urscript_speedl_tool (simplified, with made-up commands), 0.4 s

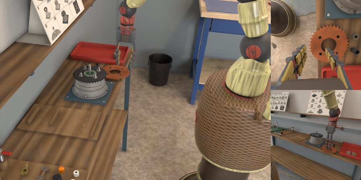R -12 724 1383, -1 100 0, -99 -1 13, 59. Base. Camera 800, 3 54 84, 100 -6 0

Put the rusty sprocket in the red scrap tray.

speedl(in_tool([0.000, 0.001, 0.011, 0.00, 0.00, 0.00]), a=5)
rq_move(141)
set_base([0.000, 0.000, 0.000])
